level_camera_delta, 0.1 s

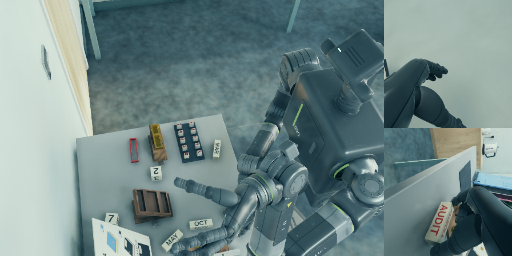R 191 1332 505, -56 76 -32, 50 0 -86, 55, tips 15 -1 125, 15 95 126, 6 43 75, -10 40 66, -21 39 60. L 0 603 242, -99 -11 1, 1 8 100, 96, tips 15 12 123, 21 -106 124, 4 -106 125, -13 -107 122, -28 -104 102. Base. Camera 1354, 3 82 56, 100 -3 0

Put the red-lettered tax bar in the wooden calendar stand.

R500500500500500500485t500509501i500486501m500500497r500500497l501500497 L500500500500500500500 B500500500
